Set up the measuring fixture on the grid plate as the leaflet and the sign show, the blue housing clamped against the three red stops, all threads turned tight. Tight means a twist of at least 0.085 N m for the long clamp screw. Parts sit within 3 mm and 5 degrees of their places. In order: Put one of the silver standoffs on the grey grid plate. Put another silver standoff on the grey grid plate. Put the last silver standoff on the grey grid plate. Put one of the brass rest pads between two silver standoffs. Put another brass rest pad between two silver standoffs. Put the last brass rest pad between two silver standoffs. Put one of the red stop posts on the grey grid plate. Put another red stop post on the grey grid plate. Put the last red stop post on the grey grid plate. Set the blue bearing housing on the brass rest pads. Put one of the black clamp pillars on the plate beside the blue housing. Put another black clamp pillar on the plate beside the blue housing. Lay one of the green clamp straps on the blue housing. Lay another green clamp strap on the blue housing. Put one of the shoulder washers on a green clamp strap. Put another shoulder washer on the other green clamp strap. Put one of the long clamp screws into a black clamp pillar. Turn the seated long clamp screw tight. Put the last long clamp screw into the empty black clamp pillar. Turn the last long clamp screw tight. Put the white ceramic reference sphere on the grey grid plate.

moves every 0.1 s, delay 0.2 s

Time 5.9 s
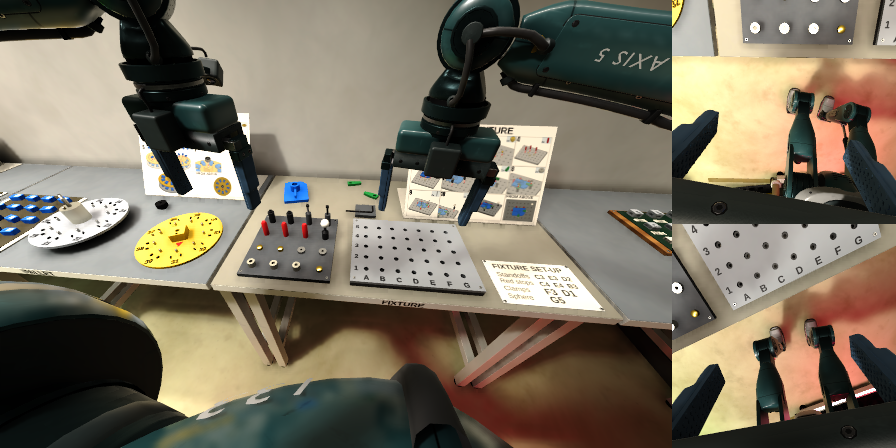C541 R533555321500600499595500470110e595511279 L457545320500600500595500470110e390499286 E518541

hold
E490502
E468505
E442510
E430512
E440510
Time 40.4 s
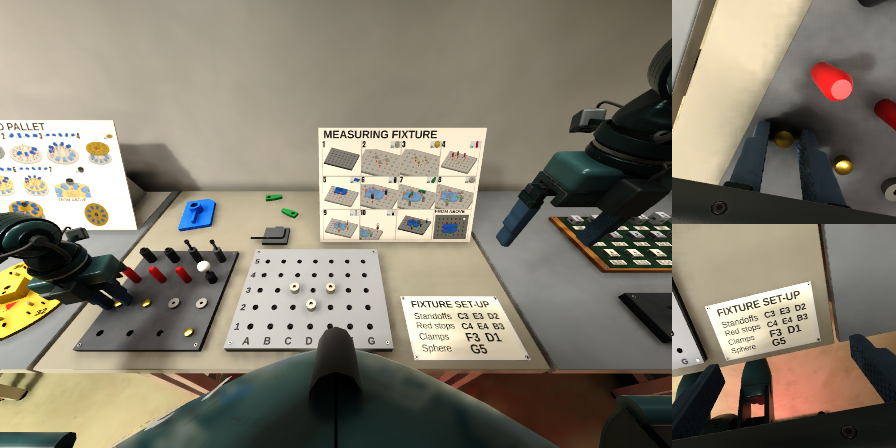C544 R576562306500600500600500501110e631528259 L381616309499600500596501526021e365540238 E500544

hold
hold
L500495500
L501486500
L510477501
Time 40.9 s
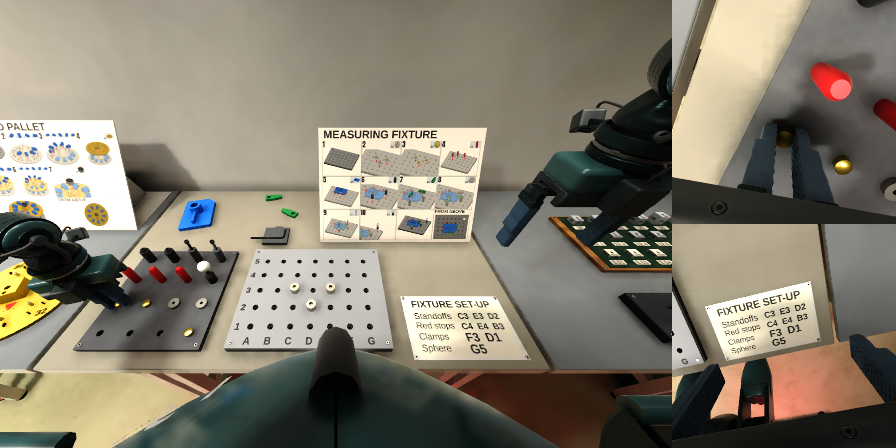C544 R576562306500600500600500501110e631528259 L381616308499600500596501526014e365540238 E500544

L524471501
L538473502
L548481503
L553489504
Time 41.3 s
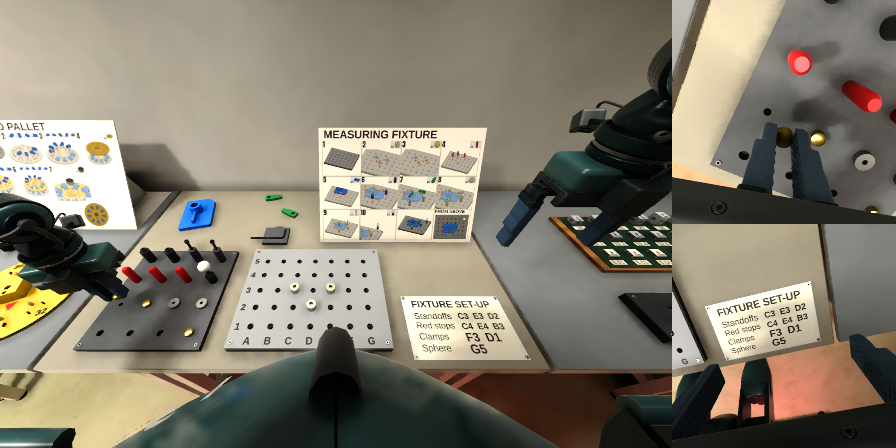C544 R576562306500600500600500501110e631528259 L388606309499600500596501527014e365539238 E500544

Re499500500 L554494504e504495532
L555497503e507493537
L555498503
L555500503
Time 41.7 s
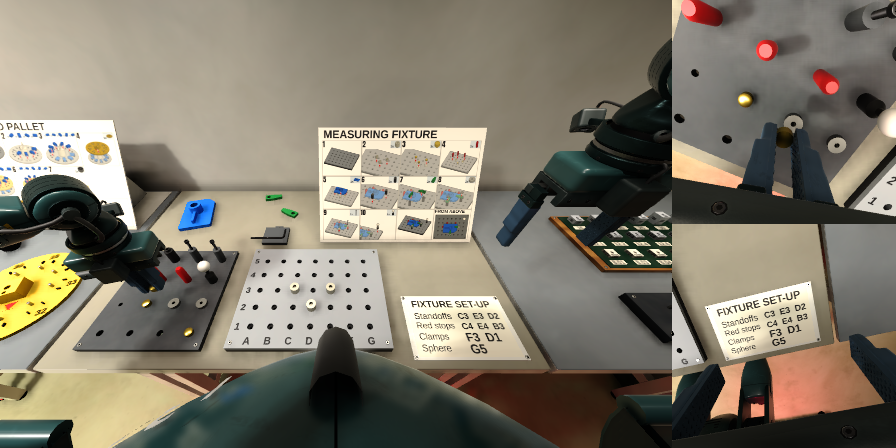C544 R576562306500600500600500501110e631528259 L410601311499600500596501527014e366538248 E500544

L555500504
L555500503
L555500503e527494548
L555500504e531494547
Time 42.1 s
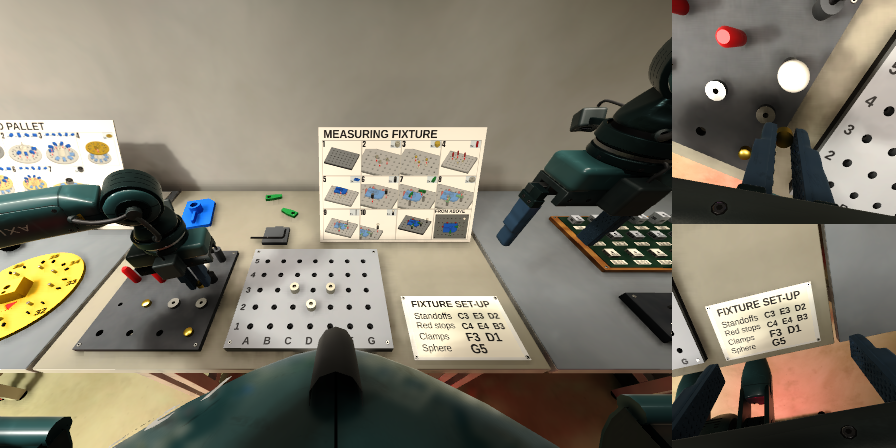C544 R576561306500600500600500501110e631528259 L433601313499600500596501527014e372536267 E500544

L555500504e537496546
L555500503e541497543
L554500504
L555500504
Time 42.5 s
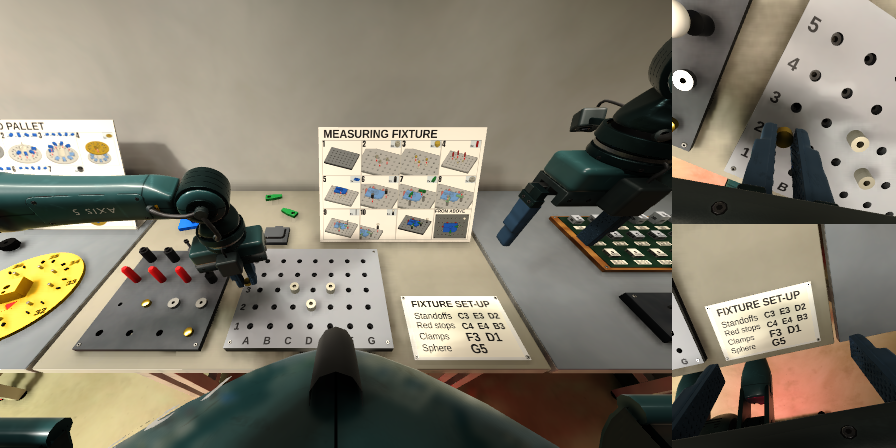C544 R576561306500600500600500501110e631528259 L457600314499600500596501527014e385533287 E500544

L555502504
L553504504
L550507503
L541510502
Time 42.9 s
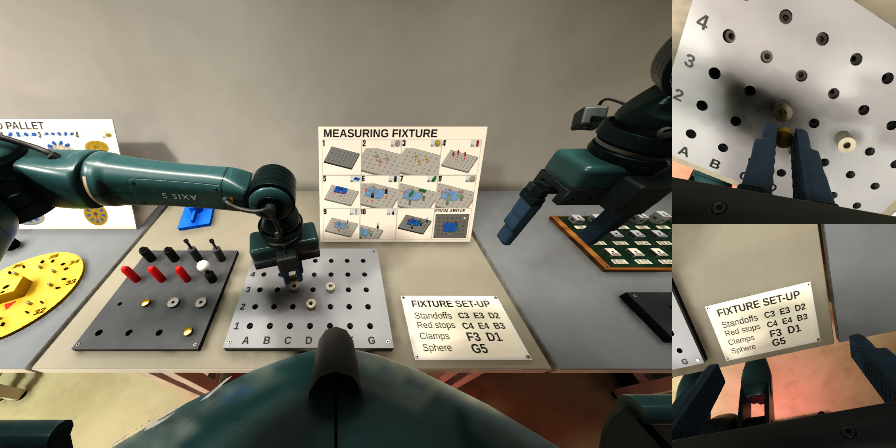C544 R576561306500600500600500501110e631528260 L480601316499600500596501527014e405533303 E500544

L529513502
L516511502
hold
hold
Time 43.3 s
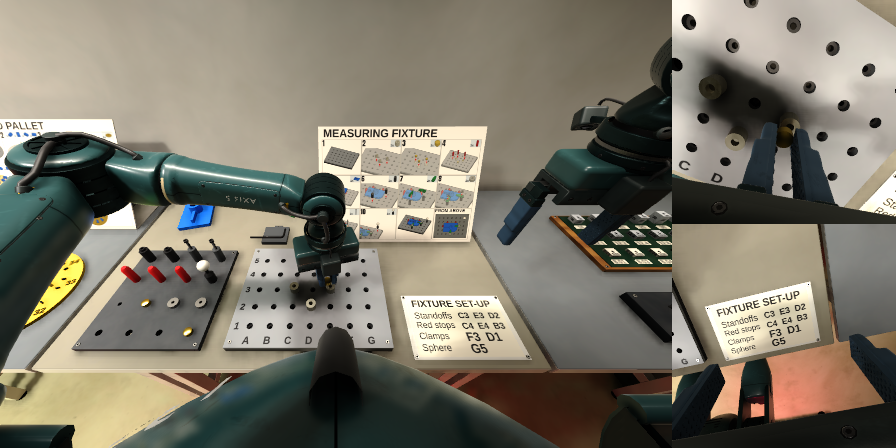C544 R576561306500600500600500501110e630528260 L496605317499600501596501527014e422536310 E500544

hold
hold
L500502500
L499504501
L499505501
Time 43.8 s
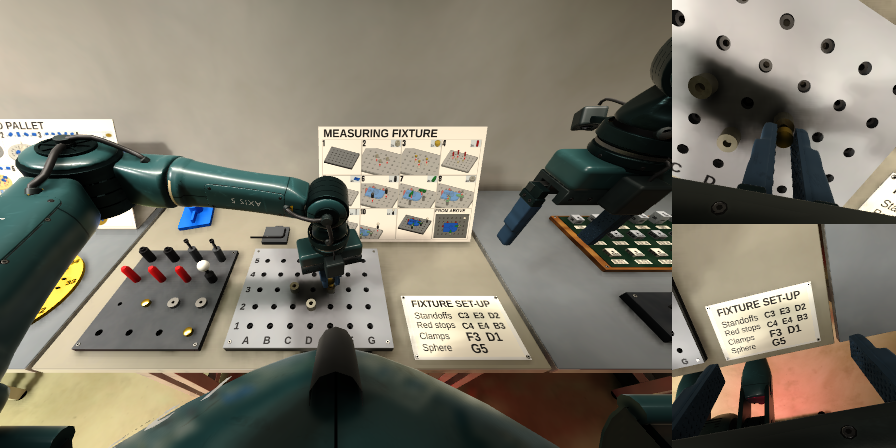C544 R576561306500600500600500501110e631528259 L496606317500600501596500527014e423537311 E500544

L500505501
L500506500
L500506500
hold
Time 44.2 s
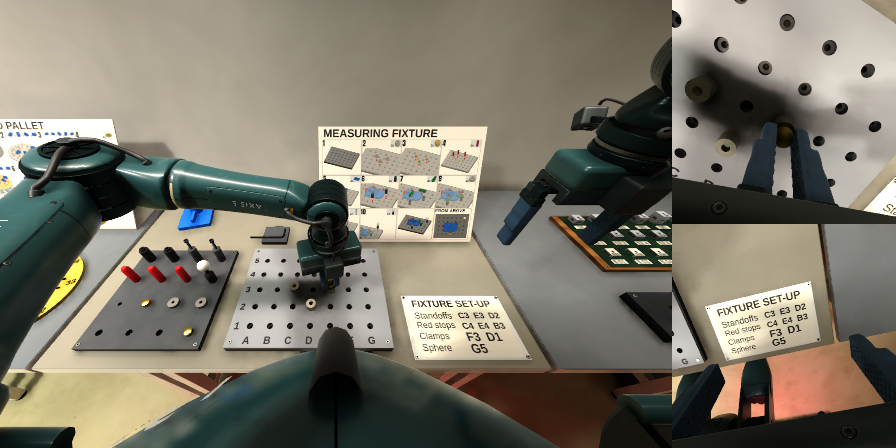C544 R576561306500600500600500501110e631528259 L496608318500600501596500527014e423539311 E500544

hold
L500502500500500500514
hold
hold
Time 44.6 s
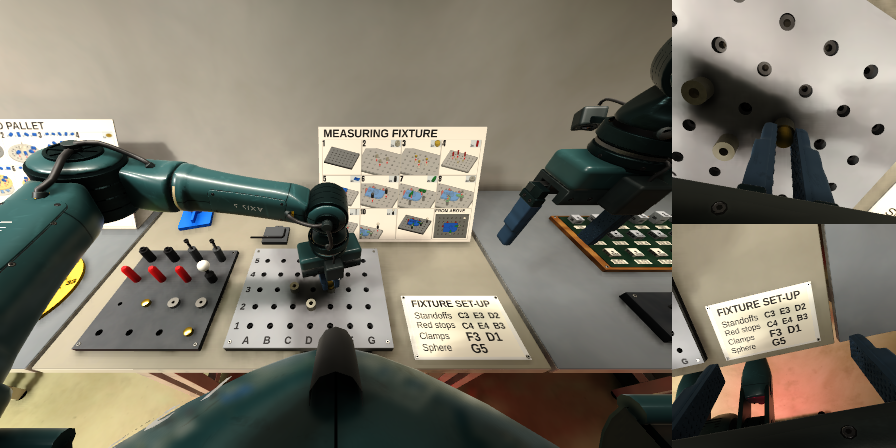C544 R576561306500600500600500501110e631528260 L496609318500600501596500527014e423539311 E500544

hold
L499495499
L497487499
L487483499
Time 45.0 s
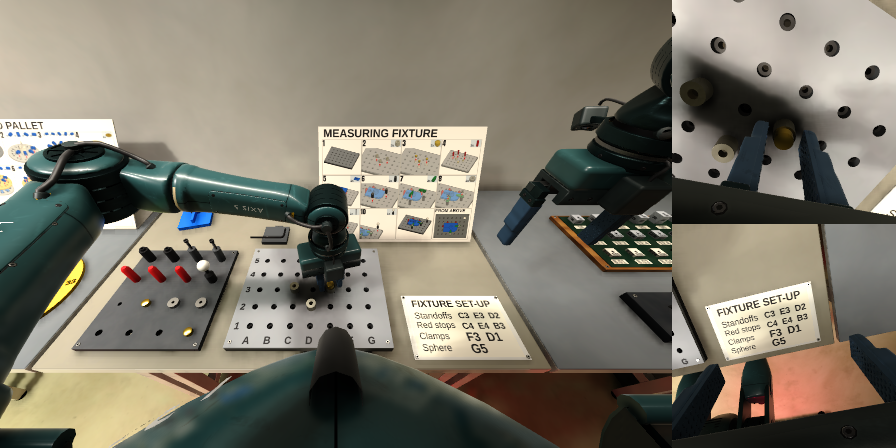C544 R576561306500600500600500501110e631528259 L496610318499600501596500527028e423539311 E500544

L470485498
L456489497e459489484
L449493496499500500500
L447496496499500500504
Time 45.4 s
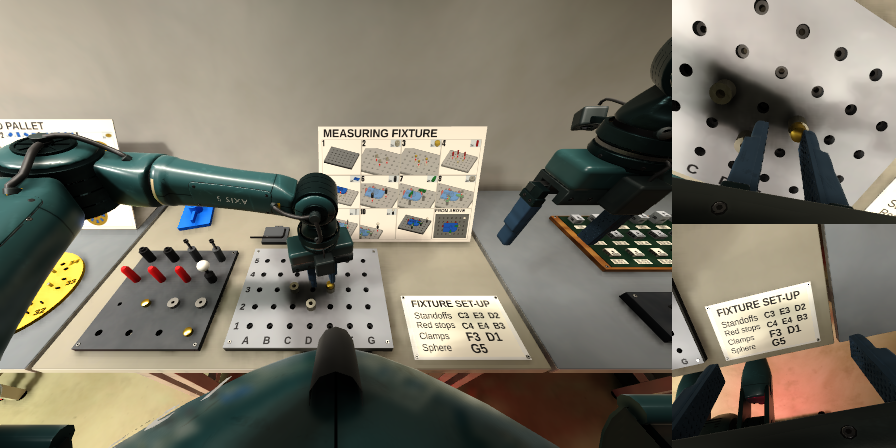C544 R576561306500600500600500501110e630528259 L490604317500600501596500526028e416536309 E500544

L447499495
L447499496
L447500496
L447500496e461499459
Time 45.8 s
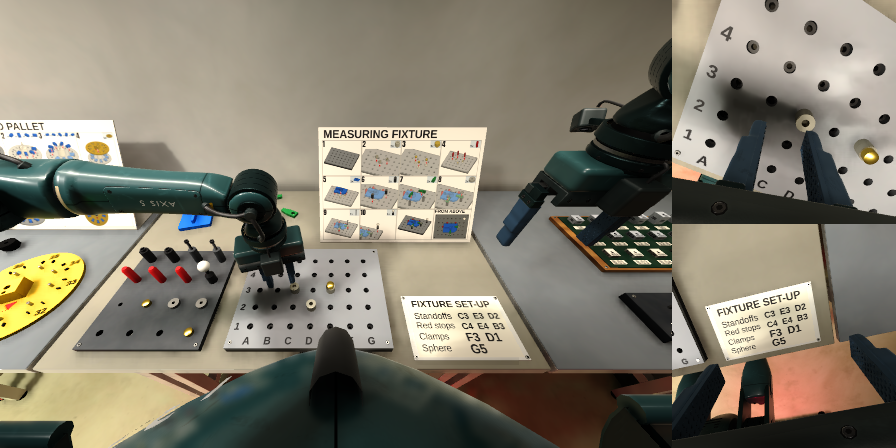C544 R576562306500600500600500501110e631528259 L468602315500600500596500527032e396534297 E500544

L447500496e464499456
L448500496e470501456
L447501496
L447500496
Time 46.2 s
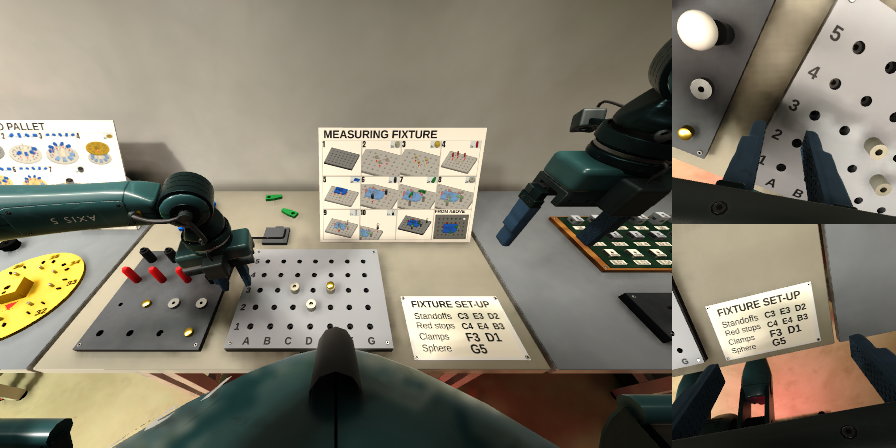C544 R576562306500600500600500501110e631528259 L446602313500600500596500527032e379535280 E500544

L447501496
L448502496
L448505496
L450509497
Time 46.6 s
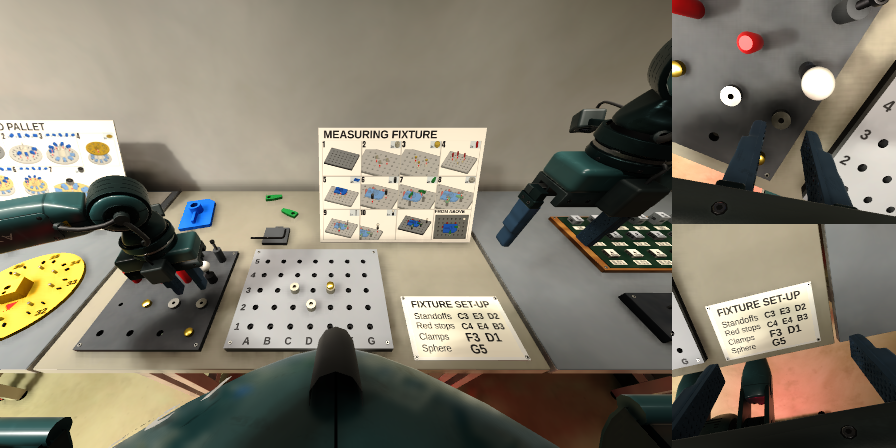C544 R576562306500600500600500501110e631528259 L423603311500600500596500526032e369537260 E500544

L455513497
L465515498
L478517498
L490515499
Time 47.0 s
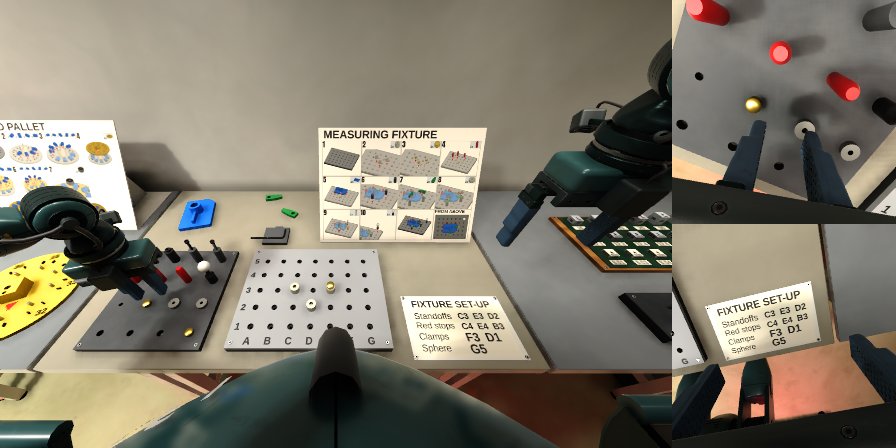C544 R576562306500600500600500501110e631528259 L402606309500600499596500526032e366539245 E500544

hold
hold
L500499500
hold
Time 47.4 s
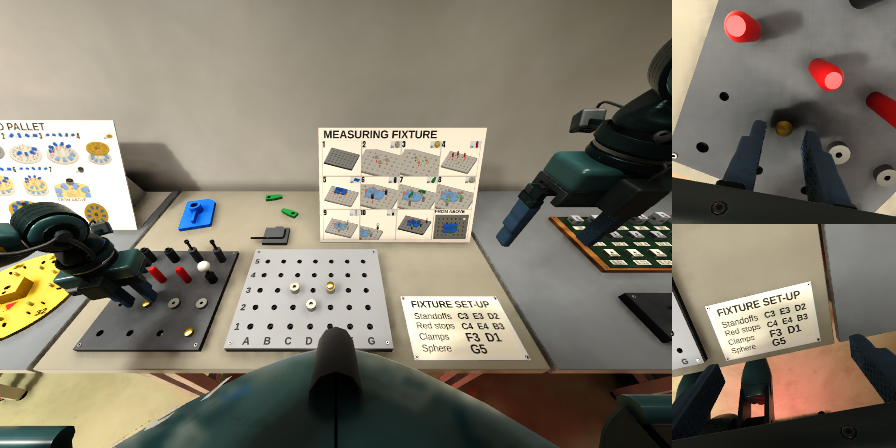C544 R576562306500600500600500501110e631528259 L396612308500600499596500526032e365539243 E500544

L500502501
L500507501
L500510500
L500510500
L500507500
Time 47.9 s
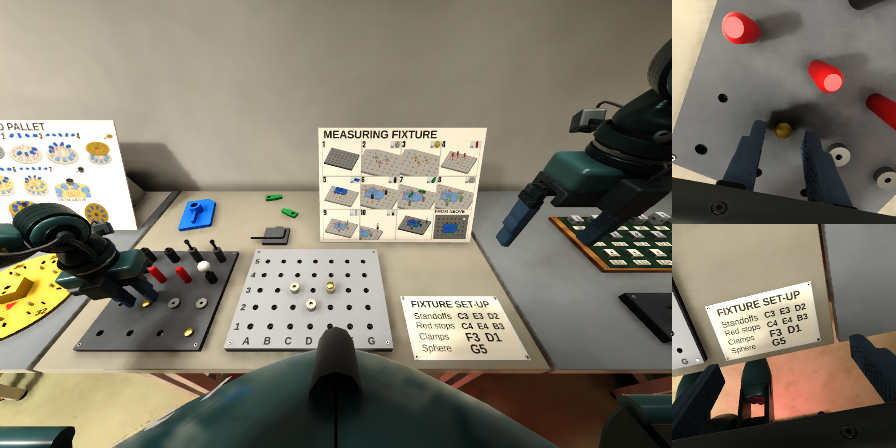C544 R576562306500600500600500501110e631528259 L396613309500600499596501526032e365540243 E500544

hold
L500501500
L500500500501500500468
hold
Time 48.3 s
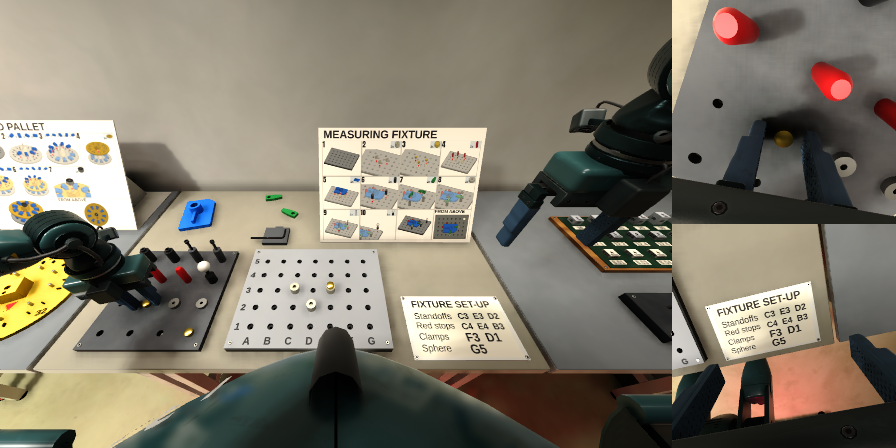C544 R576562306500600500600500501110e631528259 L396616309500600499596501526032e366540244 E500544

hold
hold
hold
hold
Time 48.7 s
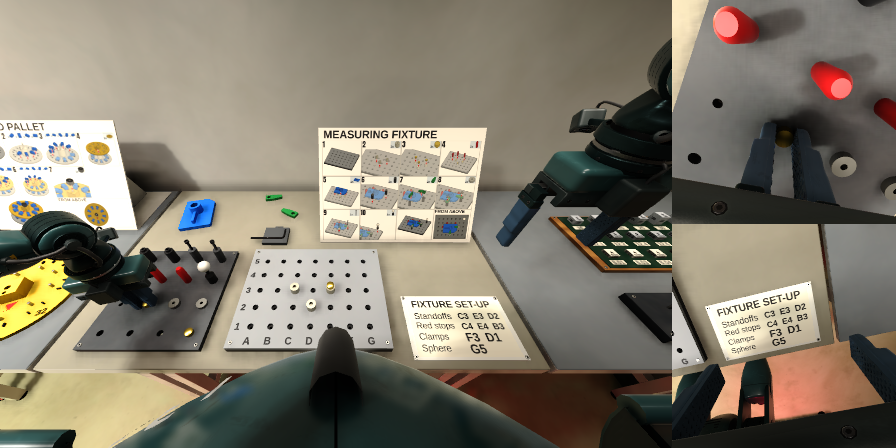C544 R576562306500600500600500501110e631528259 L396616309500600500596500526014e366540243 E500544

L500499500
L500491500
L504482500
L516474499
L530471499
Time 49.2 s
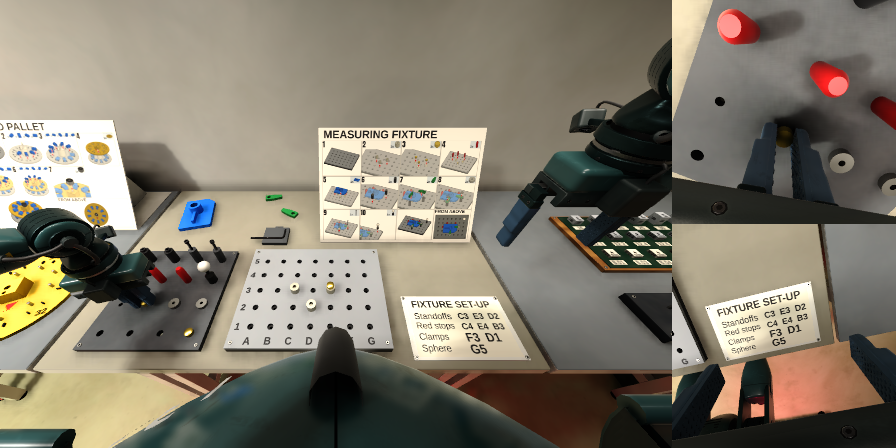C544 R576562306500600500600500501110e631528259 L396613309499600500596500527014e366540243 E500544

L542476499
Re500501500 L550485498e505494530
L553492498e509491537
L553495499e511491541
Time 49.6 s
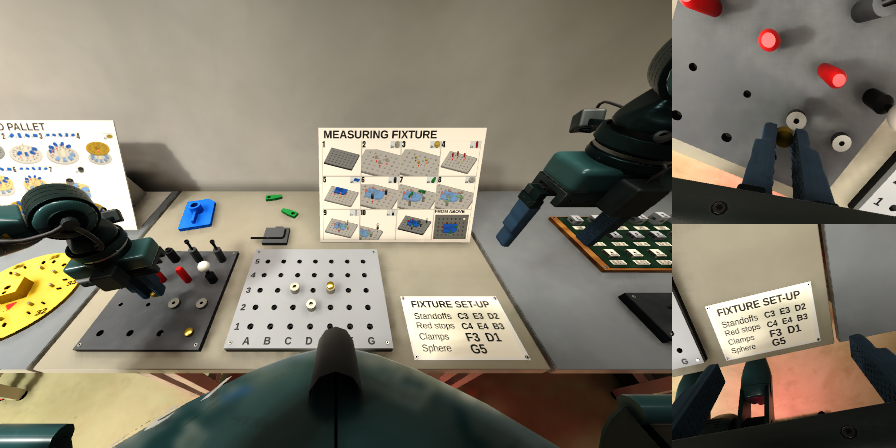C544 R576562306500600500600500501110e631528259 L410603308499600500596501527014e366539247 E500544

L554498498e514495544
L554499498e520496547
L555500498e525495549
L554500499
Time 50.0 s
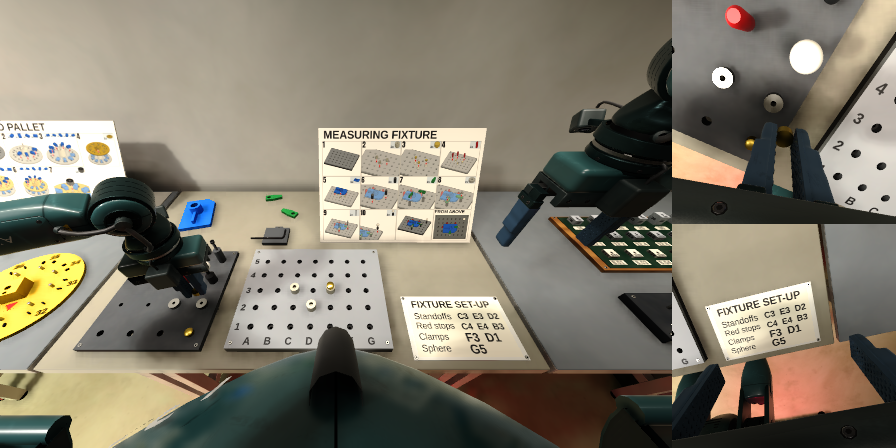C544 R576562306500600500600500501110e631529259 L433601308499600500596501527014e371536264 E500544

L554500499
L554501498
L554502499
L554503499
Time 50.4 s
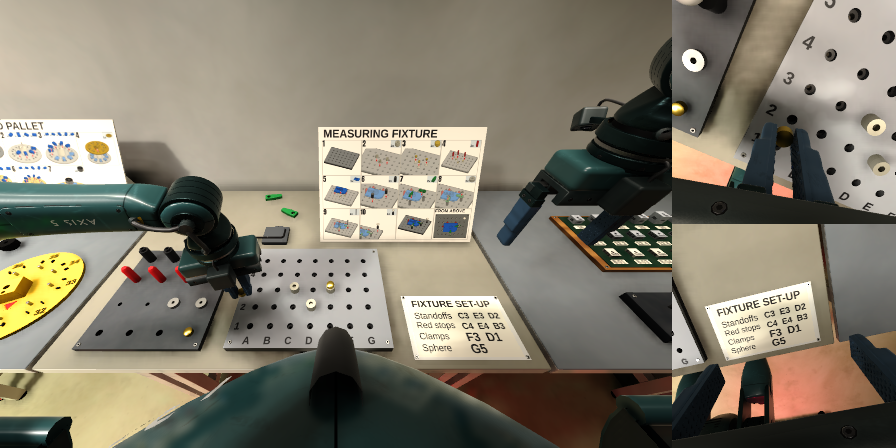C544 R576561306500600500600500501110e631528260 L456601308499600500596501527014e383533285 E500544

L551506499e546501533
L546508499
L534510499
L522512499
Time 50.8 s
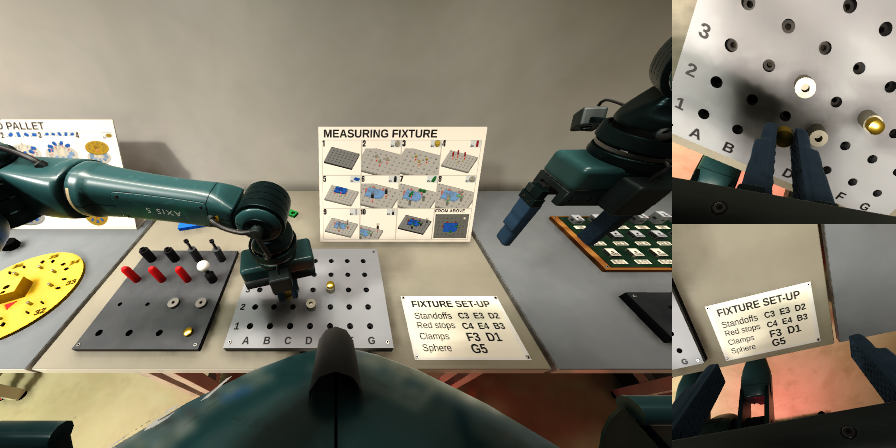C544 R576561306500600500600500501110e631528260 L478602307499600501596501527014e403534302 E500544

L510508500
L503503500
hold
hold
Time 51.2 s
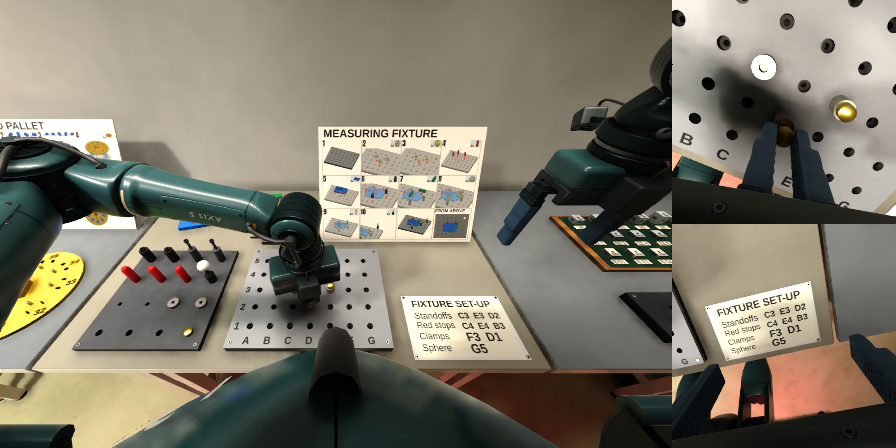C544 R576561306500600500600500501110e631528260 L487606307500600501596500527014e413536307 E500544

L499502500
L499504500
L500505500
L500506501
L500506500
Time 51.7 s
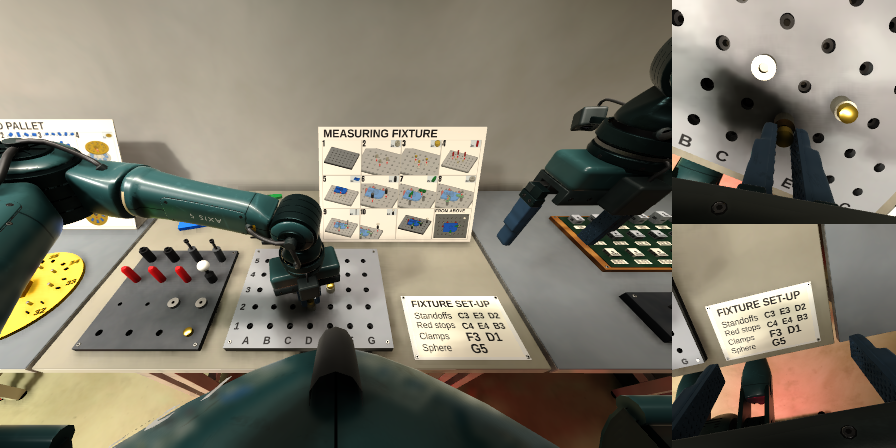C544 R576561306500600500600500501110e631528260 L486607307500600501596500526014e413537307 E500544

L500505500
hold
hold
L500502500500500500514
